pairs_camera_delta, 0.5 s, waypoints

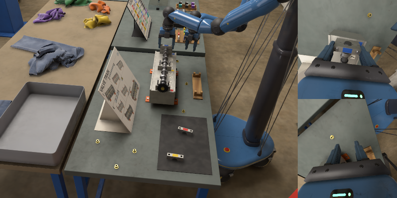R 281 -343 1914, -4 78 63, 90 30 -32, 44. L 113 -342 1839, -3 78 62, 100 8 -5, 76. Base. Camera 1057, 4 -78 -63

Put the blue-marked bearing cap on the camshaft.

R: position x=+0 y=+0 z=+0 | L: position x=+0 y=+2 z=+1 rotation rx=+0.1 ry=-0.1 rz=+0.1 grip=+12 | base forward=+0 left=+0 turn_left=+0.0
